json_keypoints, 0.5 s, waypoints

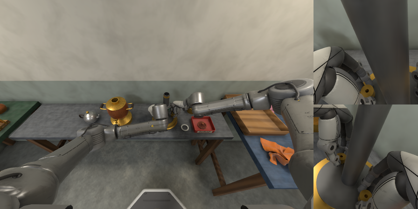R 636 -116 53, -17 20 -96, 79 61 -1, 16, tips 16 35 134, 25 65 135, 6 69 136, -11 62 131. L 636 -8 54, 16 -21 -97, -80 -60 0, 17, tips 16 -34 133, 25 -68 135, 7 -68 135, -11 -61 131. Base. Head 0 46. Camera 137 -2 683, 69 0 -72, 0 -100 0
{"right": {"points": [656.5, -139.8, 169.1, 622.0, -126.4, 53.6, 650.2, -104.6, 53.2], "thumb": [16.0, 34.9, 133.7], "index": [24.7, 64.8, 135.1], "middle": [6.4, 68.7, 135.7], "ring": [-11.5, 61.6, 131.4]}, "left": {"points": [617.3, 16.6, 169.9, 621.5, -19.4, 54.1, 651.0, 2.7, 54.1], "thumb": [16.0, -34.5, 133.3], "index": [25.3, -67.5, 135.4], "middle": [6.7, -67.6, 135.1], "ring": [-11.4, -61.0, 131.0]}, "base": [0.0, 0.0, 0.000], "head": [0.000, 0.800]}

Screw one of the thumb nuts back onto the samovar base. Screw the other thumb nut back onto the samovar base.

{"right": {"points": [628.8, -145.2, 167.9, 624.3, -112.3, 52.1, 644.6, -116.0, 52.1], "thumb": [16.0, 46.9, 129.7], "index": [23.7, 56.8, 132.1], "middle": [6.7, 61.9, 133.6], "ring": [-11.5, 61.2, 131.4]}, "left": {"points": [641.0, 26.2, 169.2, 623.8, -3.7, 53.7, 645.8, -7.8, 53.7], "thumb": [16.0, -45.6, 130.3], "index": [23.9, -58.0, 132.5], "middle": [6.6, -63.3, 133.4]}, "base": [0.0, -0.1, 0.000]}
